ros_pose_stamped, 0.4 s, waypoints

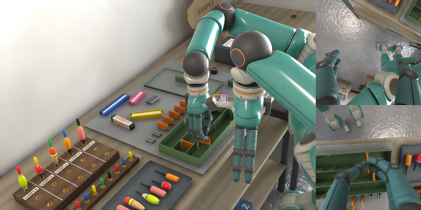R 419 56 855, -9 11 -99, 34 94 7, 0, tips 0 -8 145, 12 7 146, -12 7 147. L 267 337 1058, 0 0 -100, 0 -100 0, 126, tips 0 75 145, 12 -74 147, -12 -74 147. Base. Camera 220 986 1626, 28 -78 -56, -96 -28 -9
right_pose: {position: {x: 0.4192, y: 0.0564, z: 0.8555}, orientation: {x: -0.169, y: -0.983, z: -0.046, w: 0.051}}
right_gripper: {position: 0.0000}
right_thumb: {thumb_x: 0.0000, thumb_y: -0.0080, thumb_z: 0.1450}
right_index: {index_x: 0.0115, index_y: 0.0067, index_z: 0.1462}
right_middle: {middle_x: -0.0115, middle_y: 0.0067, middle_z: 0.1466}
left_pose: {position: {x: 0.2669, y: 0.3374, z: 1.0581}, orientation: {x: 1.000, y: 0.000, z: 0.000, w: 0.000}}
left_gripper: {position: 0.1261}
left_thumb: {thumb_x: 0.0000, thumb_y: 0.0751, thumb_z: 0.1455}
left_index: {index_x: 0.0115, index_y: -0.0740, index_z: 0.1466}
left_middle: {middle_x: -0.0115, middle_y: -0.0740, middle_z: 0.1466}
base: {forward: 0.0000, left: 0.0000, turn_left: 0.000}

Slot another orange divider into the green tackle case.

right_pose: {position: {x: 0.4199, y: 0.0560, z: 0.8484}, orientation: {x: -0.169, y: -0.984, z: -0.042, w: 0.040}}
right_thumb: {thumb_x: 0.0000, thumb_y: 0.0067, thumb_z: 0.1380}
right_index: {index_x: 0.0115, index_y: -0.0051, index_z: 0.1410}
right_middle: {middle_x: -0.0115, middle_y: -0.0057, middle_z: 0.1413}
left_pose: {position: {x: 0.2671, y: 0.3372, z: 1.0582}, orientation: {x: 1.000, y: 0.000, z: 0.000, w: 0.000}}
base: {forward: -0.0001, left: 0.0000, turn_left: 0.000}
